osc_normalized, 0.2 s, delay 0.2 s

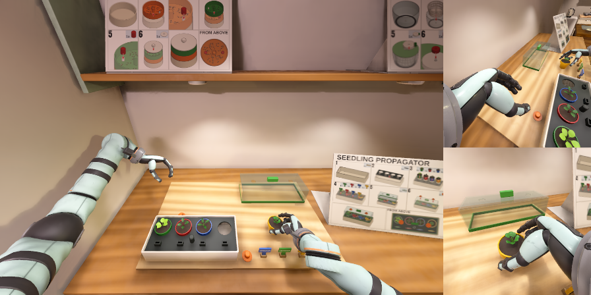R 462 -208 62, 45 54 -71, 77 -64 0, 48, tips 13 -2 104, 13 81 105, 5 37 62. L 566 226 200, -48 -45 -76, -76 64 11, 32, tips 12 -17 104, 18 -61 105, 4 -62 105. Base. Camera 122 0 596, 86 0 -51, 0 -100 0

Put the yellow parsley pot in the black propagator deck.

[0.000, 0.000, 0.000, 0.000, 0.000, 0.000, 0.16, 0.000, 0.022, 0.000, 0.000, -0.032, 0.000, 0.000, 0.000, 0.000, 0.000, 0.000, 0.000, 0.000, 0.000, 0.000, 0.20, 0.000, 0.000, 0.000, 0.000, 0.000, 0.000, 0.000, 0.000, 0.000, 0.000, 0.000, 0.000]
